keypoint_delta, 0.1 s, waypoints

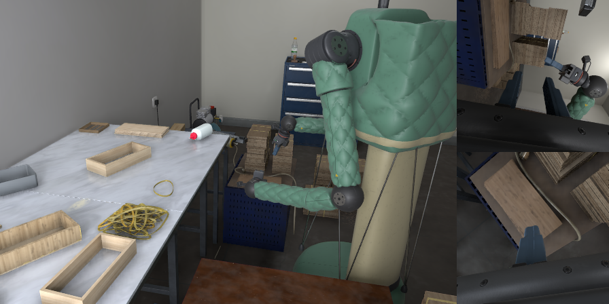R 293 834 2066, -27 94 20, 58 0 81, 0. L 190 866 1816, 23 13 96, 12 -99 11, 35. Camera 1426, 1 37 93, 100 -3 0

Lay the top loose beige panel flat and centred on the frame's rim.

R496553502497499498497499498 L521571535494491501498491503
